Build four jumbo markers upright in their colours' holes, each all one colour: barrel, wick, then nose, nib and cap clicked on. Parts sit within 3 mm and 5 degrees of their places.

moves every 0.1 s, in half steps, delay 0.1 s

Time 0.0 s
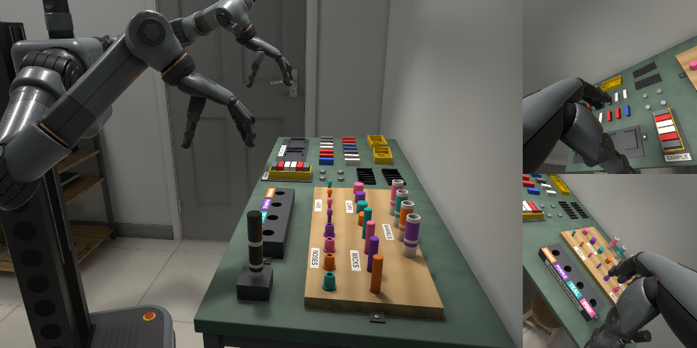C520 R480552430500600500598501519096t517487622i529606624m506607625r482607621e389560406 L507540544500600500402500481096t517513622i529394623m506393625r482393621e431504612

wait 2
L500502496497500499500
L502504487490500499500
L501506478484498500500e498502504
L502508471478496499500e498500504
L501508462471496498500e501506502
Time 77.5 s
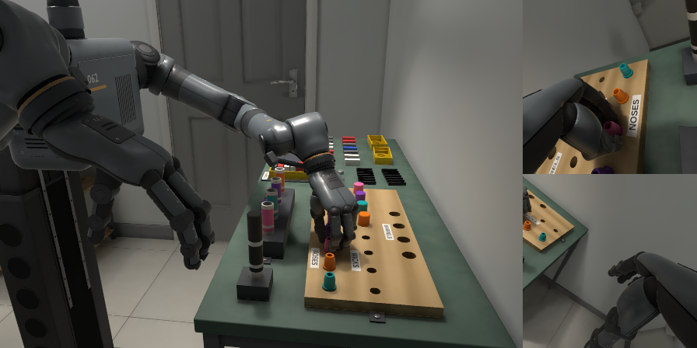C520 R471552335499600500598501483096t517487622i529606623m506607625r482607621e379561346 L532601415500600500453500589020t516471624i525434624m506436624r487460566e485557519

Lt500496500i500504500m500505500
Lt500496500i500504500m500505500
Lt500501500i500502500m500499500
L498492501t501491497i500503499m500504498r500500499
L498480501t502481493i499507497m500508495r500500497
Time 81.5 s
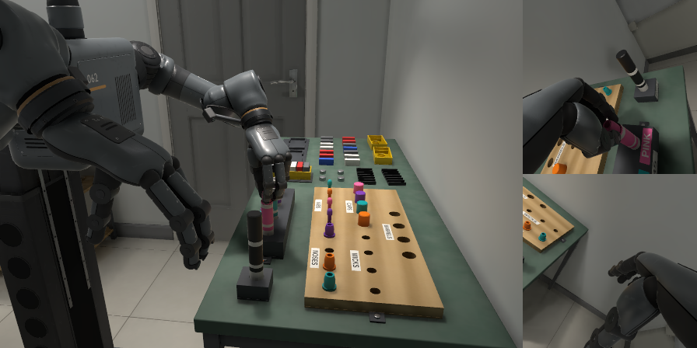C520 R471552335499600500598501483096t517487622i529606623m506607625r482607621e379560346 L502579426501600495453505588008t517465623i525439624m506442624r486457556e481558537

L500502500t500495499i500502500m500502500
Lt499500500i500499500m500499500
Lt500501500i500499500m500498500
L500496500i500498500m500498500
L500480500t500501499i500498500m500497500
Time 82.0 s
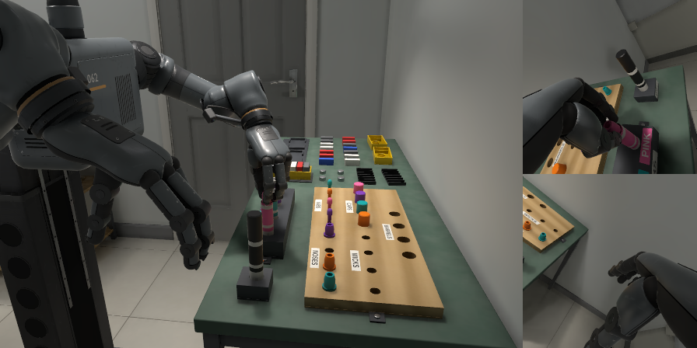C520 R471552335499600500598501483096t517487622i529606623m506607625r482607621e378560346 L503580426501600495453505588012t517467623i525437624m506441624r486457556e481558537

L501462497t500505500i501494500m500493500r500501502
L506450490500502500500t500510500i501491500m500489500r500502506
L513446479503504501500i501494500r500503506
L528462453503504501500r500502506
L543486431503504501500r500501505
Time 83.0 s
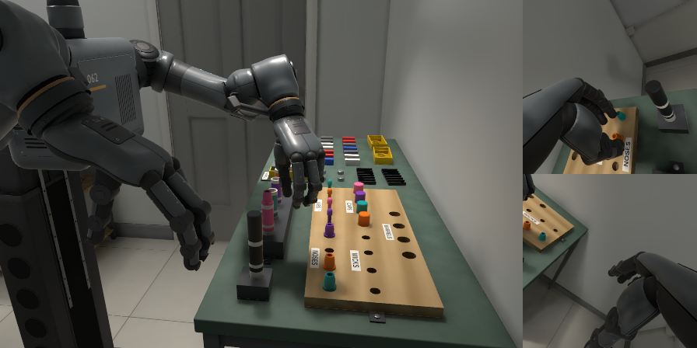C520 R471552335499600500598501482096t517487622i529606623m506607625r482607621e378560346 L516573404499600498459501591033t517478623i526428625m506428624r487460566e489548513

L541560435499504498500
L536562442501504497500
L528562453502504499500
L520554470500504500500
L512542484
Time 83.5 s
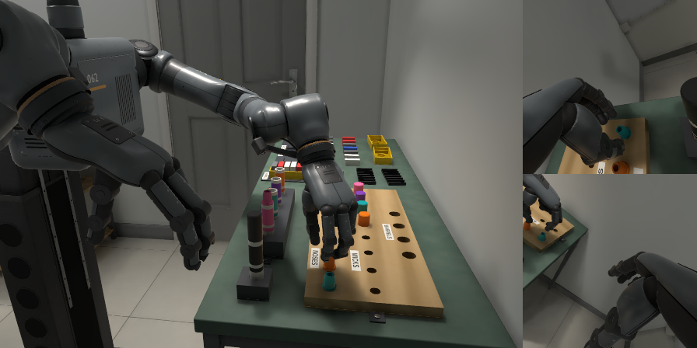C520 R471552335499600500598501482096t517487622i529606623m506607625r482607621e378560346 L526590386499600501464499593033t517478623i526428625m506428624r487460566e486548492

L505524497
L500508500499500498500
L501500502
hold
L500502500t500499500i500502500m500502500
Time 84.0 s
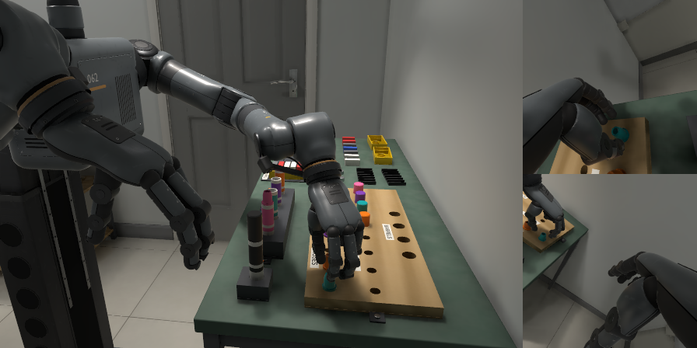C520 R471552335499600500598501483096t517487622i529606623m506607625r482607621e378560346 L527594385499600500465499594033t517478623i526428625m506428624r487460566e485549491

L500516500t500496500i500504500m500504500e501500502
L501528502i500504500m500504500
L501526502i500504500m500504500
L500518500t500497500i500504500m500504500
L500510500i500504500m500504500
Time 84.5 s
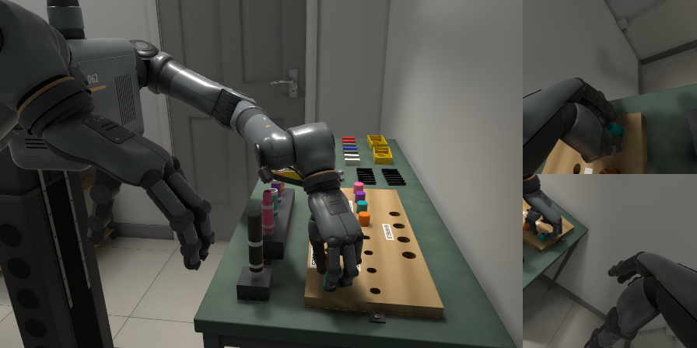C520 R471552335499600500598501483096t517487622i529606623m506607625r482607621e379561346 L527599385499600500465499594024t517474623i525433625m506433624r487460566e485550491

Lt500497500i500505500m500504500
Lt500497500i500505500m500504500
Li500505500m500504500
Lt500497500i500501500m500504500
Lt500497501i500499500m500504501
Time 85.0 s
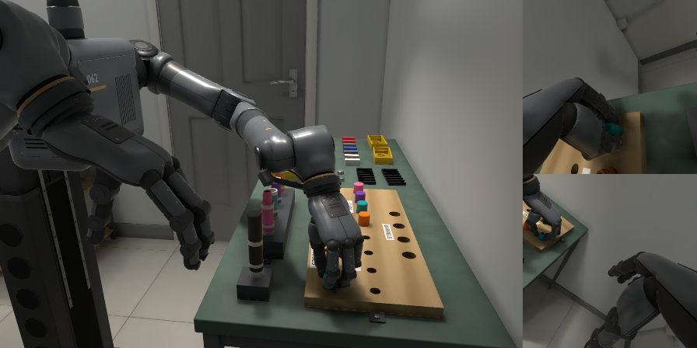C520 R471552335499600500598501483096t517487622i529606623m506607625r482607621e379561346 L527600385499600500465500594014t517470623i525440625m506440624r487460566e484550491

Lt500501500i500501500m500499500
Lt501492498i499507498m500504498r500500499
L500492500t501485495i499511497m500508496r500500497
L500482500i499508498m500507497
L500470500t501485495i499508497m500507497r500500497
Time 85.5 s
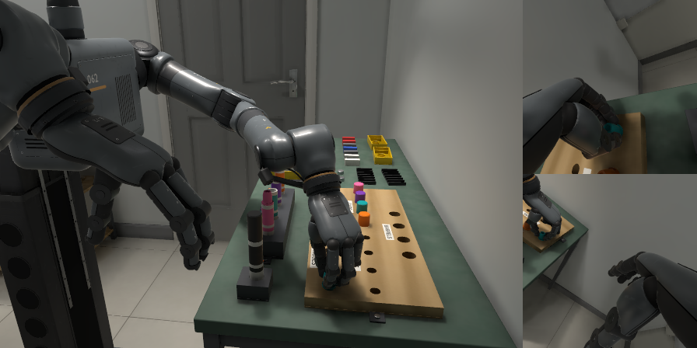C520 R471552335499600500598501483096t517487622i529606623m506607625r482607621e379561346 L527599385499600500465500594010t517468623i525441625m506442624r487460564e484550491

L499460505t502485495i499509497r500500497
L490450527t502483494i499511496m500509496r500500497
L480444549r500500497
L475444568499500498500t501481494i499512496m500510496r500500497
L471444577t502479492i499513495m500511495r500499498
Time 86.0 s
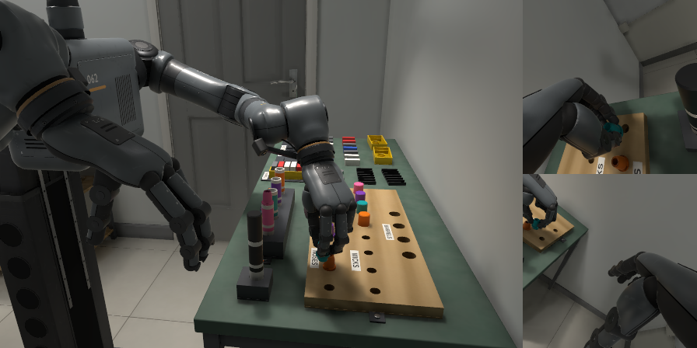C520 R471552335499600500598501483096t517487622i529606623m506607625r482607621e379561346 L525586392500600500465500594009t517467623i525442625m506442624r487460560e487548498

L468450581498502501500t502477492i499514495r500499498
L468456584t502477491m500511494r500499499
L466462589499500503500r500499499e495498591
L466468592r500499499
L465478595
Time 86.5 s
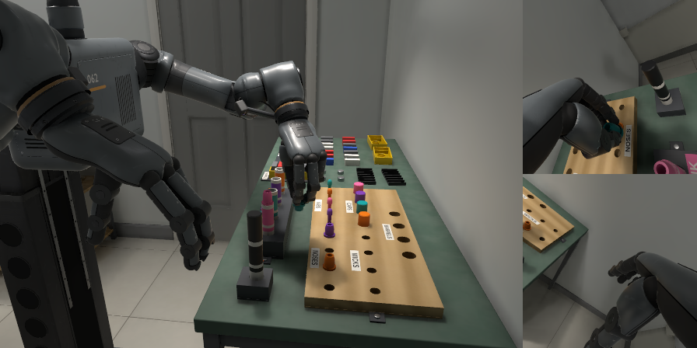C520 R471552335499600500598501483096t517487622i529606623m506607625r482607621e379560346 L516574415501600498465502594008t517467623i524442625m506442624r487458557e488549522

L464488593498500501500
L465498590
L468508584
L475516563
L483520542
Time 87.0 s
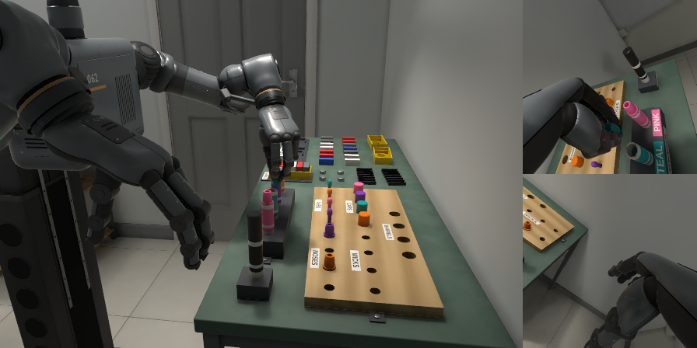C520 R471552335499600500598501483096t517487622i529606623m506607625r482607621e379560346 L507573439501600496465504593008t517466623i524442625m506442624r487458557e480551547

L492514521
hold
hold
hold
L499504498503500501500
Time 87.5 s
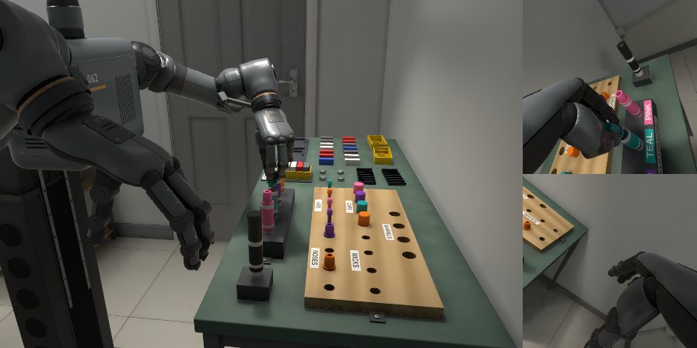C520 R471552335499600500598501483096t517487622i529606623m506607625r482607621e379560346 L505575443500600497465503594008t517466623i524442625m506442624r487458557e476551553

L500508496504500502500
L500516496
L500524500
L500528500
L500528500
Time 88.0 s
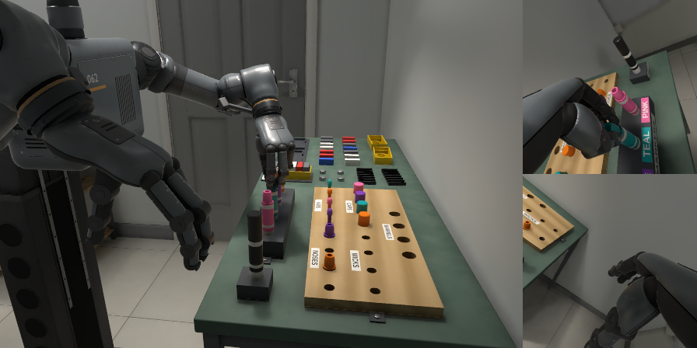C520 R471552335499600500598501483096t517487622i529606623m506607625r482607621e378560346 L505579443499600498465501594008t517466623i524442625m506442624r487458557e476552552

L498532501
L499538503
L501536502
hold
L501522506505500504500
